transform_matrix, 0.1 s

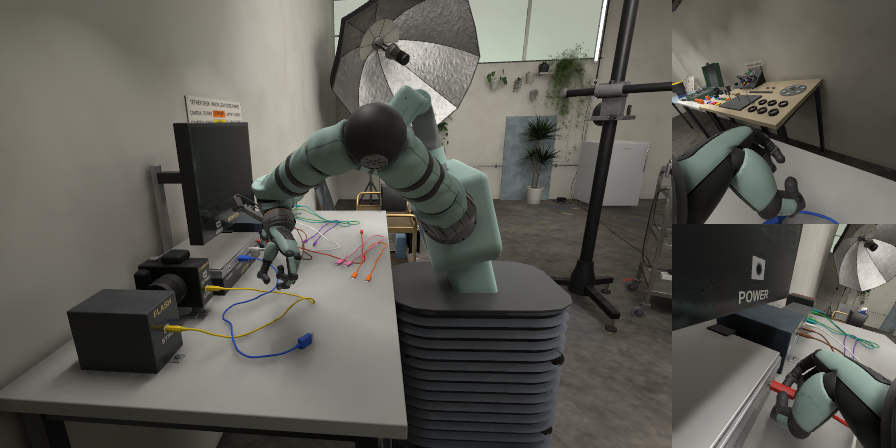R 618 -84 51, 53 -2 -85, -3 -100 1, 0, tips 14 34 89, 15 51 90, 5 37 53. L 439 410 143, 29 41 -87, 82 -57 0, 13, tips 14 -22 90, 14 -57 92, 5 -37 62. Base. Camera 261 979 423, 10 -96 -27, -99 -10 -2
right matrix: 0.845 -0.027 0.534 0.618 -0.018 -1.000 -0.022 -0.084 0.534 0.009 -0.845 0.051; gripper: 0.000; thumb: 0.014 0.034 0.089; index: 0.015 0.051 0.090; middle: 0.005 0.037 0.053
left matrix: 0.493 0.821 0.286 0.439 0.712 -0.570 0.409 0.410 0.499 0.002 -0.866 0.143; gripper: 0.013; thumb: 0.014 -0.022 0.090; index: 0.014 -0.057 0.092; middle: 0.005 -0.037 0.062
base: 0.000 0.000 0.000

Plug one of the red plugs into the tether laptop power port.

right matrix: 0.845 -0.036 0.534 0.626 -0.025 -0.999 -0.028 -0.083 0.535 0.010 -0.845 0.051; gripper: 0.001; thumb: 0.019 0.053 0.075; index: 0.020 0.030 0.076
left matrix: 0.494 0.821 0.285 0.441 0.712 -0.570 0.410 0.410 0.499 0.000 -0.866 0.142
